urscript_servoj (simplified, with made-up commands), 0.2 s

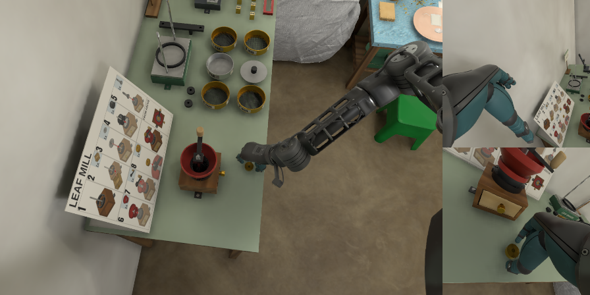R joints -10 58 -38 110 -3 -54 85, 379 -351 22, 0 0 -100, 93 -37 0, 27, tips 15 18 124, 15 76 125, 6 43 74, -10 40 66. L joints 91 13 -35 63 70 -87 7, 650 40 703, 3 -33 -94, -77 60 -23, 96, tips 15 12 123, 21 -106 124, 4 -106 125, -13 -107 122. Torso joints 606. Camera 439 7 1022, 4 -38 -92, -99 -12 1
right: servoj([-0.1661, 1.0146, -0.6632, 1.9167, -0.0603, -0.9377, 1.4838])
right: rq_move(183)
right: set_thumb([0.015, 0.018, 0.124])
right: set_index([0.015, 0.076, 0.125])
right: set_middle([0.006, 0.043, 0.074])
right: set_ring([-0.010, 0.040, 0.066])
left: servoj([1.5840, 0.2231, -0.6032, 1.1071, 1.2241, -1.5215, 0.1188])
left: rq_move(0)
left: set_thumb([0.015, 0.012, 0.123])
left: set_index([0.021, -0.106, 0.124])
left: set_middle([0.004, -0.106, 0.125])
left: set_ring([-0.013, -0.107, 0.122])
set_torso([0.606])

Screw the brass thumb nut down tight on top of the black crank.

right: servoj([-0.1640, 1.0005, -0.6672, 1.8980, -0.0706, -0.9273, 1.4834])
right: set_thumb([0.015, 0.017, 0.124])
right: set_middle([0.006, 0.043, 0.075])
